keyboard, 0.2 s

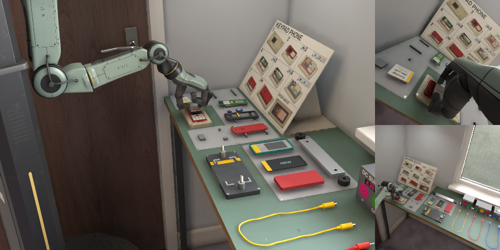R -1 645 1400, 1 100 2, 97 -1 23, 15, tips 23 32 129, 23 79 131, 8 53 80, -13 50 72. Camera 667, -2 45 89, 100 4 0

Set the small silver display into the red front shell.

> f3 w1 i1 j1 x3
